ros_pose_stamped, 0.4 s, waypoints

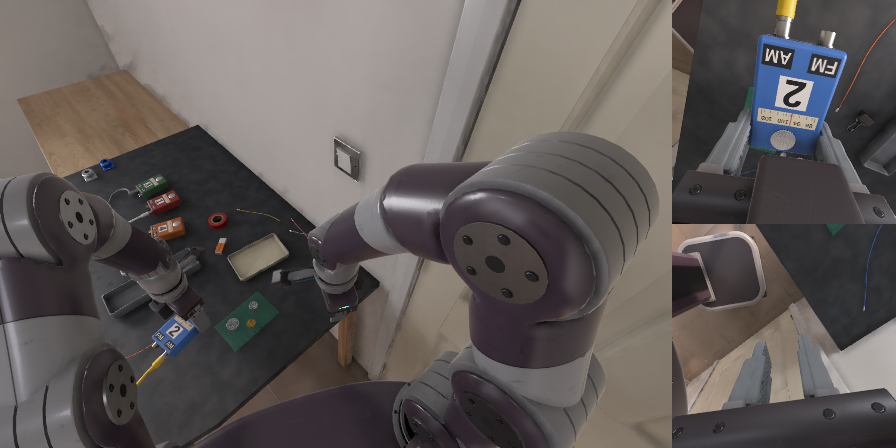R 285 -89 268, 8 0 -100, 100 3 8, 30. L 397 214 160, -1 0 -100, 75 66 -1, 64. Base. Camera 11 -18 832, 64 -17 -75, -26 -97 0
right_pose: {position: {x: 0.2852, y: -0.0894, z: 0.2683}, orientation: {x: 0.698, y: 0.716, z: 0.027, w: 0.027}}
right_gripper: {position: 0.0305}
left_pose: {position: {x: 0.3965, y: 0.2136, z: 0.1597}, orientation: {x: -0.410, y: -0.912, z: 0.005, w: 0.005}}
left_gripper: {position: 0.0643}
base: {forward: 0.0000, left: 0.0000, turn_left: 0.000}

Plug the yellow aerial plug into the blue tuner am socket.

right_pose: {position: {x: 0.2897, y: -0.0894, z: 0.2670}, orientation: {x: 0.697, y: 0.717, z: 0.025, w: 0.023}}
left_pose: {position: {x: 0.4007, y: 0.2136, z: 0.1585}, orientation: {x: -0.410, y: -0.912, z: 0.004, w: 0.005}}
left_gripper: {position: 0.0543}
base: {forward: 0.0624, left: 0.0164, turn_left: -0.202}
